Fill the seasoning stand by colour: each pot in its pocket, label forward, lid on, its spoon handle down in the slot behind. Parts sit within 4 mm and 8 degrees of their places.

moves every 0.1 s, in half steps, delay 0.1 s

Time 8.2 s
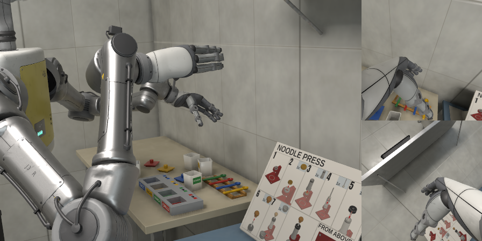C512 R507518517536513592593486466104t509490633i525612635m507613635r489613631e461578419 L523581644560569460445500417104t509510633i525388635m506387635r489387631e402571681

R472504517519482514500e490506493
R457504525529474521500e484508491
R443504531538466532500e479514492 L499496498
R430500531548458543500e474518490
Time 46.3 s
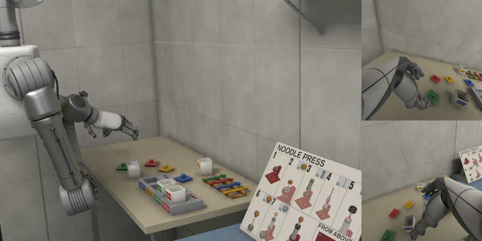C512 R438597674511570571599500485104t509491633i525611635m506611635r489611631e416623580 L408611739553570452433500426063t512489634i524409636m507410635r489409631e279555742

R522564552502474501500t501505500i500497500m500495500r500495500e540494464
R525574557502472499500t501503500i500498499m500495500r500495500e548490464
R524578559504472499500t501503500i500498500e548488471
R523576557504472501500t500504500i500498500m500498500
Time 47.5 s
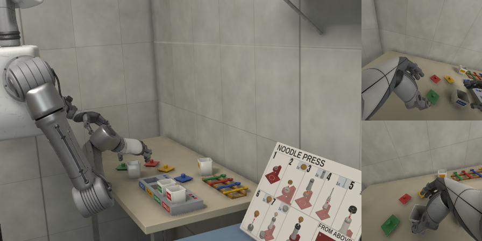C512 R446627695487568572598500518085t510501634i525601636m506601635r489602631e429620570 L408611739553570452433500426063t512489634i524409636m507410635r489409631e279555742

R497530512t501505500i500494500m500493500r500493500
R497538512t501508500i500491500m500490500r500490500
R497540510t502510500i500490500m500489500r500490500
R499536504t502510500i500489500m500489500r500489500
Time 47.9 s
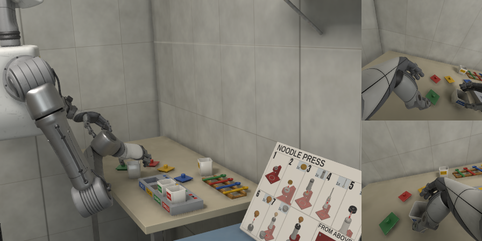C512 R445633698487568572598500518070t511507634i525594636m506593635r489594631e428621571 L408611739553570452433500426063t512489634i524409636m507410635r489409631e279555742

R498526499t502510500i500489500m500490500r500490500 L499498498
R499512498t501509500i500495500m500495500r500495500
Rt500503500i500496500m500497500r500496500
Rt500506499i500495499m500497499r500496500
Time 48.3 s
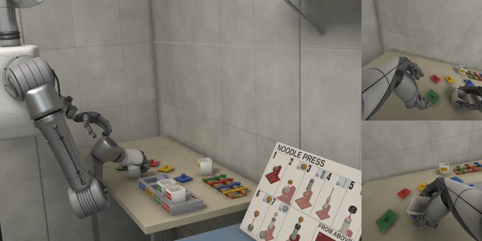C512 R445638698487568572598500518051t513516634i525583636m506583635r489583631e426621571 L408611739553570452433500426063t512489634i524409636m507410635r489409631e279554742

Rt502524495i499485497m500492498r500495500
Rt504540488i498477494m500488496r500494499
Rt503539489i498479495m500489497r500494499
R499496498t503534491m500488497r500495499e508496500
R499478496t502529493i499482496m500490498e514494502
R502456492500498500500t501523496i499485498m500492499r500496499e518494501
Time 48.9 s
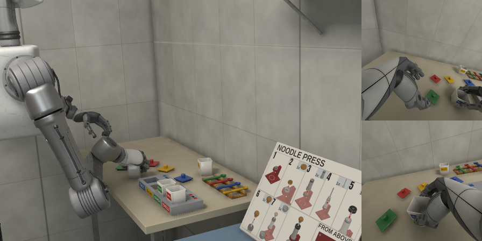C512 R445637698487568572598500518047t513518634i525581635m507581635r489581631e427621571 L408611739553570452433500426063t512489634i524409636m507410635r489409631e279554742

R516442474501494498500t501518497i499489498m500494499r500497499e534490483
R529442450501490498500t500513498i499492499m500495499r500498500e550482457
R542460427500486500500t500510498i500495499m500497499r500499500e559472426
R551478413500484500500t500508499i500496499e562460402
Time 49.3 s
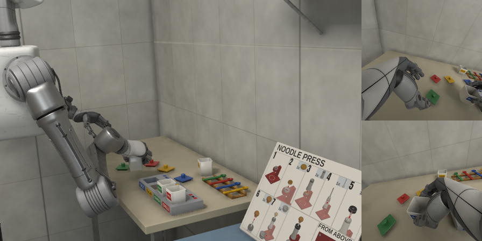C512 R449627691483568571597500523048t513516634i525581635m507581635r489581631e433619566 L408611739553570452433500426063t512489634i524409636m507410635r489409631e279555742

R555492406500482500500t500509499e560450390
R554496408500482500500t501515498i499493499m499496499e554444389
R551498413502482501500t501522497i499489499m499494499r500498499e547438397
R544502423500484500500t502524496i499488498r500497499
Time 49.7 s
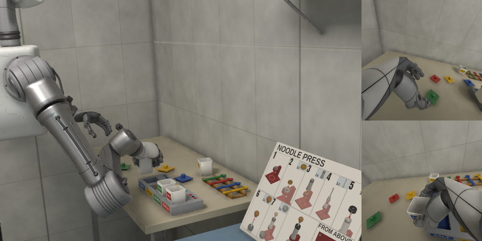C512 R461626672474568568594500535049t513516634i525581635m506581635r489581631e445609544 L408611739553570452433500426063t512489634i524409636m507410635r489409631e279554742

R530510448500490500500t501523496m500493499
R514516473t501520497r500498500
R505512489t501517497i499490498m500494498
Rt500515498i500491499m500495499
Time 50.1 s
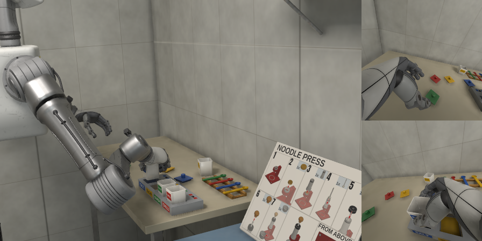C512 R466628663470568567591500541048t513517634i525581635m506581635r489581631e449601530 L408611739553570452433500426063t512489634i524409636m507410635r489409631e278554742

Rt500514498i500492499
Rt500513498i500493499m500496499
Rt500512498r500499500
R499502498498500499500t500512499i499494499
R500506500499500498500t500513498
R500508500t500516498i499492499r500498500
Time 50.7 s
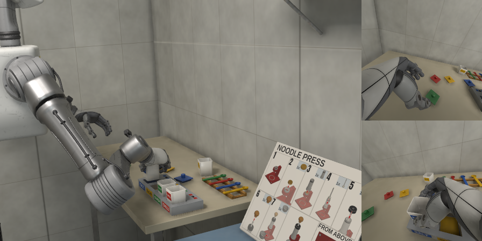C512 R466629663470569566591500541049t513516634i525581636m506581635r489581631e449601531 L408611739553570452433500426063t512489634i524409636m507410635r489409631e279554742

R498508499t501517498m500495499
R499508498t501517498
R499508498t500516498
R499508498t500515498
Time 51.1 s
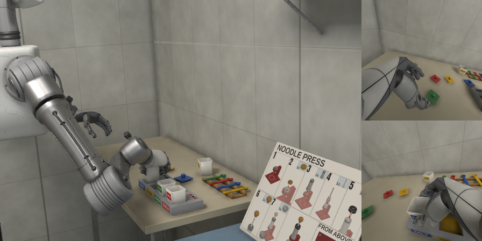C512 R466631663471569566591499541048t513517634i525581636m506581635r489581632e448602531 L408611739553570452433500426063t512489634i524409636m507410635r489409631e279554742

R499508498t500513498i500492499m500495499
R501506498t500513498i500493499m500496499
R501506498t500512499
R499508498t500512499
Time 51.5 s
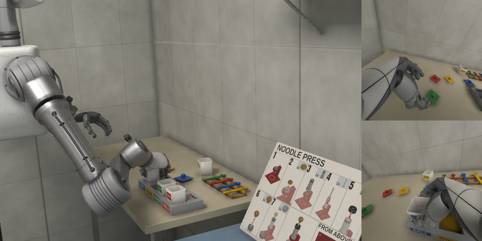C512 R466633663471569566591499541049t513516634i525581636m506581635r489581632e447603531 L408611739553570452433500426063t512489634i524409636m507410635r489409631e279554742

R499508498t500512499
R499508498t500513498
R499506498t500513498
R499504498t500513498
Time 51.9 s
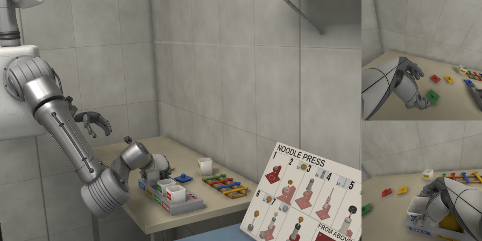C512 R466635663471569566591499541049t513516634i525581636m506581635r489581632e446604531 L408611739553570452433500426063t512489634i524409636m507410635r489409631e279554742

Rt500513498
Rt500514498
Rt500515498i499493499
Rt500511499i499494499
R499502498t500504500i500498500m500499500r500499500
R499500498t500499500i501500500m500501500r500501500
R499498498i500501500
R499494498t500499500i500501500m500501500r500502500
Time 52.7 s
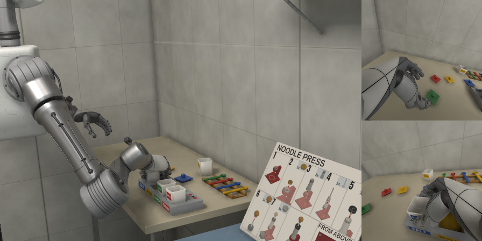C512 R466635663471569567591499541050t513515634i525581636m506582636r489581631e446604531 L408611739553570452433500426063t512489634i524409636m507410635r489409631e279554742

R499482498i500501500m500501500e515488500
R501468498t500497500i500503500m500503500r500503500
R502458499t499494500i500508500m500508500r500508500
R508454502500502500500t499492500i500511500m500510500r500511500
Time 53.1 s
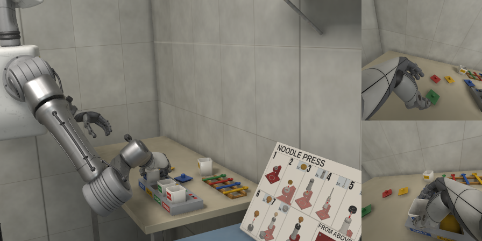C512 R467631663471569567591499541055t512513634i525584636m507584636r489584631e449601531 L408611739553570452433500426063t512489634i524409636m507410635r489409631e279554742

R531456515500506500500t499491500i500512500m500511500r499512500
R556460529500508500500t499491500i500511500m500511500r499511500
R576470539502512501500t499493500m500509500r499509500e545484547
R584482541502514501500t499497500r500505500
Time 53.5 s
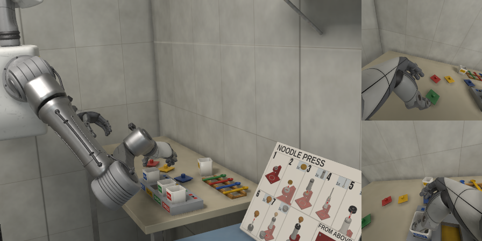C512 R473623667473569567593499538078t511503634i525598636m507597636r489597632e454599535 L407611739553570452433500426063t512489634i524409636m507410635r489409631e279554742

R585488544502514501500
R585488544502514501500
R585492544502514501500e527492562
R587496545502516501500e525490564
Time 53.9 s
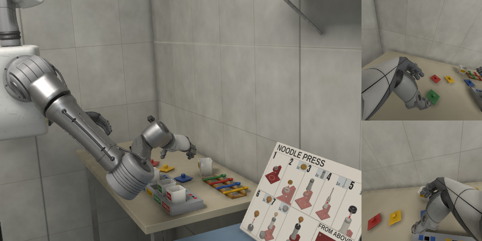C512 R492620677479568571596500529085t510500634i525601636m507602636r489602632e462597547 L408611739553570452433500426063t512489634i524409636m507410635r489409631e278554742

R587500545502516499500e520494566
R585502544502514499500
R575514537500514500500
R560524530500512500500
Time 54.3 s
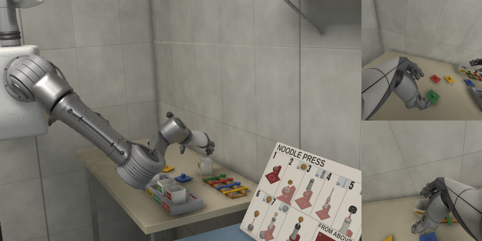C512 R513620688486566574598501518085t510500634i525601636m507602636r489602632e467595564 L408611739553570452433500426063t512489634i524409636m507410635r489409631e278554742

R535530517
R513528504
R501518496501502498500
hold
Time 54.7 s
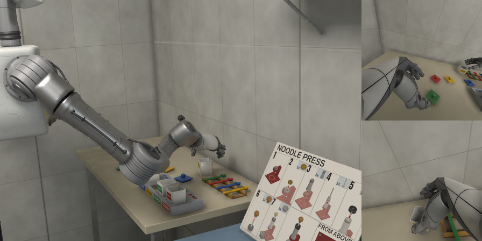C512 R520627692489567574599501514085t510500634i525601636m507602636r489602632e466596569 L408611739553570452433500426063t512489634i524409636m507410635r489409631e278554742

R499500498
hold
hold
hold
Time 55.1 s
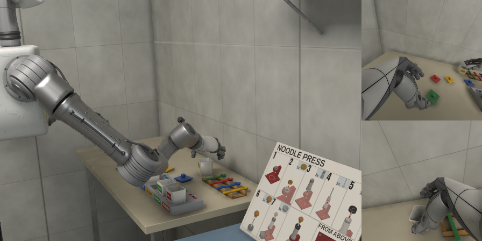C512 R520627692490566574599500513085t510500634i525601636m507602636r489602632e465597569 L408611739553570452433500426063t512489634i524409636m507410635r489409631e278554742

R496512505t500502500i500499500m500497500r500497500
R496528513t501505500i500495500m500493500r500494500
R495538515t501508500i500492500m500490500r500491500e486512525
R497540512t502510500i500490500m500489500r500490500e485512523
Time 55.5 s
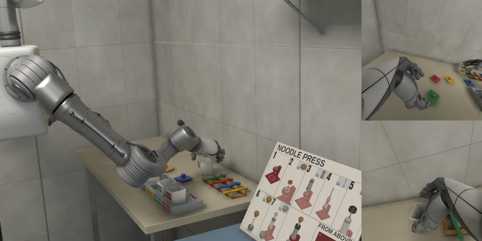C512 R519632694490566574599500514075t511505634i525596636m507595636r489596632e463599572 L408611739553570452433500426063t512489634i524409636m507410635r489409631e278554742

R499534504t502510500i500491500m500489500r500489500e485512516
R498526499t502510500i500490500m500489500r500489500e488510513
R499512498t502509500i500491500m500495500r500495500e494506507
R499502498t500503500i500495500m500496500r500496500e499502504
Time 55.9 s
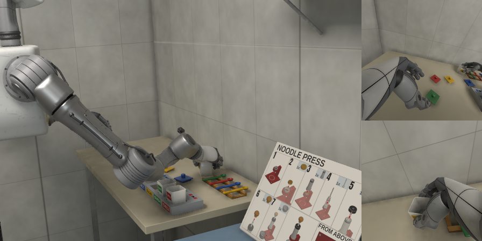C512 R519638695490566574599500514051t513516634i525584636m507583636r489583632e461601575 L408611739553570452433500426063t512489634i524409636m507410635r489409631e278554742

Rt500506499i499495499m500497499r500496500e499500504
Rt501523495i498486497m500491497r500494500
Rt503539488i498478494m500487496r500493499
Rt503537490i499480495m500489497
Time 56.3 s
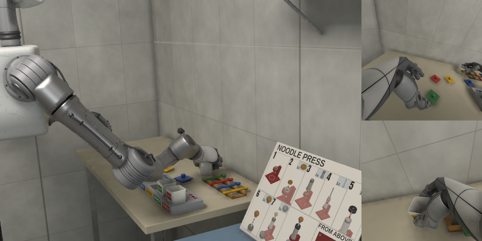C512 R519638695490566574599500513048t513517634i524581635m507581635r489581632e460601575 L408611739553570452433500426063t512489634i524409636m507410635r489409631e278554742

R499494498t503533492i499481496m499488498
R497476495t502528494i499484497m499490498r500495499
R493456489t501522496i499488498m500492499r500496499
R477444472501496498500t501516498i499491499m500494499r500497499e521482456
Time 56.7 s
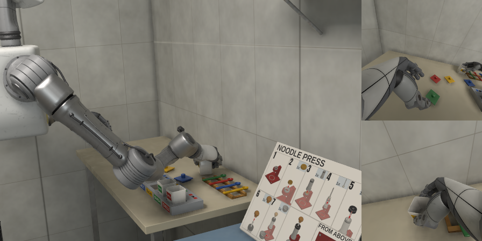C512 R518634695490567574599500513048t513517634i525581635m506581635r489581632e462600573 L408611739553570452433500426063t512489634i524409636m507410635r489409631e278554742

R458444452501490498500t500512498i500494499m500495499r500498499
R443462433500488500500t500509499i500496499m500496499r500499500
R432482421501486502500t500507499i500497499m500497499
R426492418501484502500t500509499e488492400
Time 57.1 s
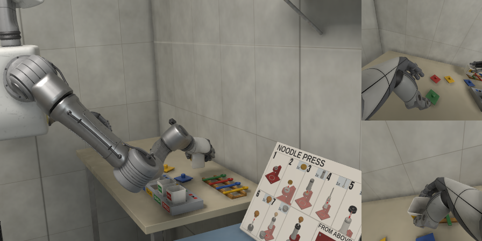C512 R509626684486567573598499519049t513516634i525581635m507581636r489581631e463598561 L408611739553570452433500426063t512489634i524409636m507410635r489409631e278554742

R426496418500484500500t500514498i499494499m500496499e485486402
R428498418500484500500t501520497i499491499m500494499r500497499e482484405
R426498418499484502500t501522497i499490499m500493499e478482406
R426500418499484502500t501522496e473478409
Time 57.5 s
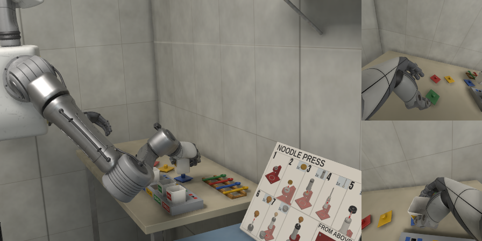C512 R492625665477567571595500531048t513517634i525581635m507581636r489581631e458596535 L408611739553570452433500426063t512489634i524409636m507410635r489409631e278554742

R426500418499484502500t501520497e470474412
R432502421502486501500t500517497i500491498m499494498r500498500e470470418
R439502432502488501500t500514498i500493499e471472429
R458510452499490502500t500512498i500494499m500495499e478482454
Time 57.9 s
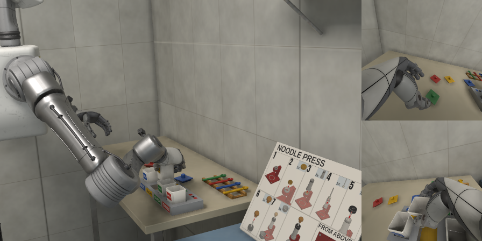C512 R477626649471567569592499539048t513517634i525581635m506581635r489581632e451591517 L408610739553570452433500426063t512489634i524409636m507410635r489409631e278554742

R476518474t500512498i500495499m500496499e484494476
R491514489t500513498i500494499
Rt500516498m500495499
Rt500518498i499492499m500494499
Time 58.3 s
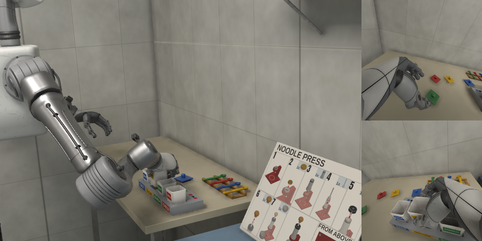C512 R474628645469567568591500541049t513516634i525581635m506581635r489581632e448590514 L408611739553570452433500426063t512489634i524409636m507410635r489409631e279554742

Rt500519497r500497499
Rt500518498
R500502500498500499500t500516498
R499506502497500497500t500514498i500493499m500495499r500498500
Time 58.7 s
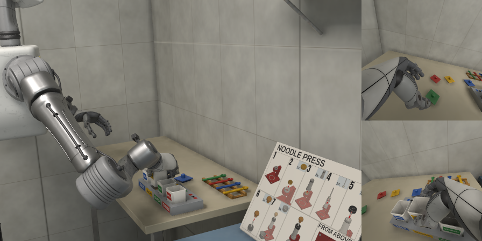C512 R474629645469567567591501541048t513517634i525581635m507581636r489581631e449590515 L408611739553570452433500426063t512489634i524409636m507410635r489409631e279554742

R498508501t500513498i500494499r500499500
R498508499t499513498
R499508498t499512498i500495499
R499508498t499512498
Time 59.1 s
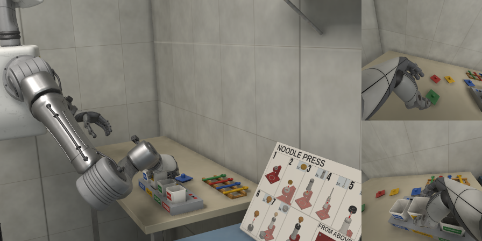C512 R474631646470568567591500541049t513516634i525581635m507581636r489581631e448591515 L408611739553570452433500426063t512489634i524409636m507410635r489409631e279554742

R499508498t500514498
R501508498t500516498i499493499r500498499
R501508498t500517497m499494498
R499508498t500518497i499492499
